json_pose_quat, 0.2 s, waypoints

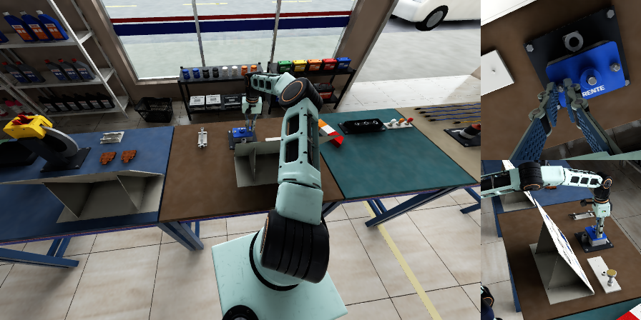R 677 -149 77, 0 1 -100, 28 96 1, 12. Camera -9 113 726, 58 -17 -79, -29 -96 0
{"arm": {"position": [0.677, -0.149, 0.077], "rotation": [0.001, -0.140, -0.990, -0.005], "gripper": 0.012}}

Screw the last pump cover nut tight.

{"arm": {"position": [0.677, -0.148, 0.077], "rotation": [0.005, -0.386, -0.922, -0.003], "gripper": 0.000}}
